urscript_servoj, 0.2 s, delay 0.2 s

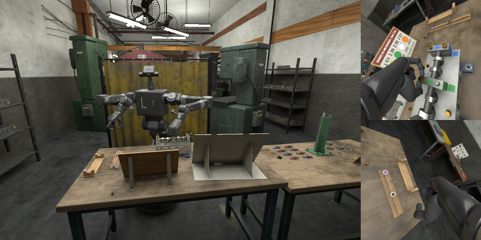R joints 96 14 -89 90 57 -103 94, 532 -45 203, -5 -10 -99, 90 -43 0, 18, tips 17 24 107, 17 70 108, 6 43 74, -10 40 66, -22 39 60. L joints 47 88 -49 118 82 -50 7, 412 360 142, 0 -1 -100, -91 42 0, 1, tips 8 -35 107, 28 -56 108, 6 -45 69, -10 -42 62, -21 -40 56. Torso joints 288. Base. Camera 1533 757 590, -92 -28 -26, -29 96 -1
servoj([1.6697, 0.2503, -1.5452, 1.5649, 0.9962, -1.8007, 1.6380]) # right
rq_move(208) # right
set_thumb([0.017, 0.024, 0.107]) # right
set_index([0.017, 0.070, 0.108]) # right
set_middle([0.006, 0.043, 0.074]) # right
set_ring([-0.010, 0.040, 0.066]) # right
set_little([-0.022, 0.039, 0.060]) # right
servoj([0.8160, 1.5313, -0.8544, 2.0634, 1.4387, -0.8660, 0.1210]) # left
rq_move(253) # left
set_thumb([0.008, -0.035, 0.107]) # left
set_index([0.028, -0.056, 0.108]) # left
set_middle([0.006, -0.045, 0.069]) # left
set_ring([-0.010, -0.042, 0.062]) # left
set_little([-0.021, -0.040, 0.056]) # left
set_torso([0.288])
set_base([0.000, 0.000, 0.0000])

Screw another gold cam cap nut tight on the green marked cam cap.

servoj([1.6697, 0.2510, -1.5451, 1.5658, 0.9963, -1.8007, 1.6381]) # right
set_middle([0.007, 0.044, 0.073]) # right
set_ring([-0.010, 0.040, 0.065]) # right
set_little([-0.021, 0.038, 0.059]) # right
servoj([0.8164, 1.5296, -0.8539, 2.0631, 1.4388, -0.8680, 0.1211]) # left
rq_move(235) # left
set_thumb([0.019, -0.031, 0.106]) # left
set_index([0.019, -0.062, 0.108]) # left
set_little([-0.021, -0.040, 0.055]) # left
set_base([0.000, 0.000, -0.0002])
